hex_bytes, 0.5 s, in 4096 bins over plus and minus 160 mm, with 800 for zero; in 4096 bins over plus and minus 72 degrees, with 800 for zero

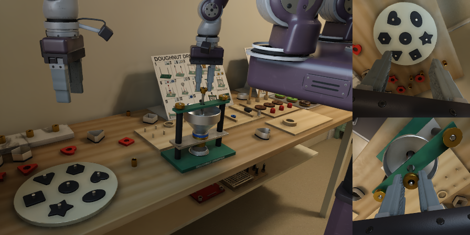R 94 232 817, 0 100 0, -100 0 -4, 24. L -233 190 587, 0 100 0, -6 0 -100, 60. Base. Camera 480, 1 38 92, 100 -3 0

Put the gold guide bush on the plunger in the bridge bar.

80880389E800800800D8A8008008008008008005CA800800800
